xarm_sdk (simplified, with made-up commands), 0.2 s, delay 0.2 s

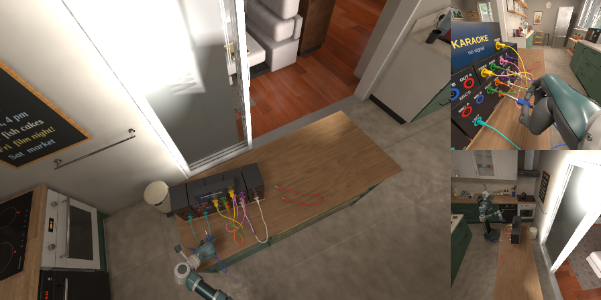R 611 -242 1073, 63 5 -77, 30 -94 19, 2, tips 17 34 107, 19 56 109, 6 45 62, -10 43 56, -22 42 51. Base. Camera 449 -499 2213, 52 14 -84, 4 -99 -14
arm.set_servo_cartesian([611.5, -241.7, 1072.6, 166.5, -37.5, 26.0])
arm.set_gripper_position(18)
arm.move_thumb(16.7, 33.7, 106.8)
arm.move_index(19.3, 56.2, 108.9)
arm.move_middle(6.3, 45.3, 62.3)
arm.move_ring(-9.8, 42.9, 55.5)
arm.move_little(-22.0, 41.9, 51.0)
base.move(0.0, 0.0, 0.0)

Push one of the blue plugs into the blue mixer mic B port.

arm.set_servo_cartesian([686.4, -239.7, 1009.6, 162.6, -31.6, 23.1])
arm.set_gripper_position(0)
arm.move_thumb(19.6, 46.7, 100.3)
arm.move_index(21.5, 43.3, 100.5)
arm.move_middle(6.3, 44.7, 62.9)
arm.move_ring(-10.0, 42.8, 55.6)
arm.move_little(-21.3, 41.0, 51.6)
base.move(0.0, -0.1, 0.0)
